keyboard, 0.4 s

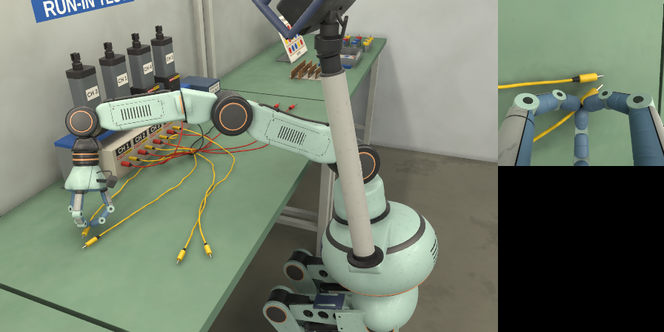R -402 606 825, -2 91 -42, -88 -21 -43, 6, tips 0 -10 132, 11 6 130, -9 6 132. Base. Camera 631, -1 48 88, 100 3 0

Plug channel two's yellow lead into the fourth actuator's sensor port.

> d1 r16 x3
